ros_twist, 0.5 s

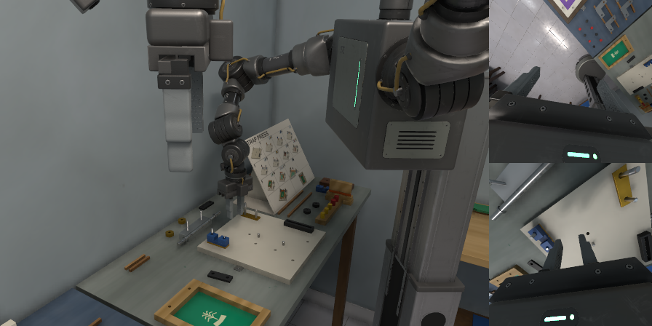R 378 -265 103, 0 0 -100, -76 -65 0, 32. L 428 478 586, 0 0 -100, 0 -100 0, 110. Base. Camera 381 856 703, -3 -93 -36, -100 2 2

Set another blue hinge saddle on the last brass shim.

right_twist: {linear: {x: -0.185, y: -0.191, z: 0.018}, angular: {x: 0.00, y: 0.00, z: -1.29}}
right_gripper: {position: 0.046}
left_twist: {linear: {x: 0.000, y: 0.000, z: 0.000}, angular: {x: 0.00, y: 0.00, z: 0.00}}
left_gripper: {position: 0.110}
cmd_vel: {linear: {x: 0.000, y: 0.000}, angular: {z: 0.000}}
